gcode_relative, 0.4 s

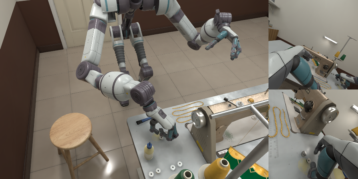R 961 -116 31, 21 -12 -97, 76 65 8, 19, tips 24 31 133, 25 85 135, 8 54 93. L 675 320 245, 45 -76 -46, -89 -44 -15, 119, tips 21 13 152, 30 -130 154, 6 -130 154. Camera 1367 -374 847, -66 20 -72, 29 96 0

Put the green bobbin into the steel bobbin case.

T1 G91 G1 X0.8 Y1.2 Z-2.6 A-0.7 B1.1 C-0.3 S18.9
T2 G91 G1 X-0.1 Y0.7 Z0.1
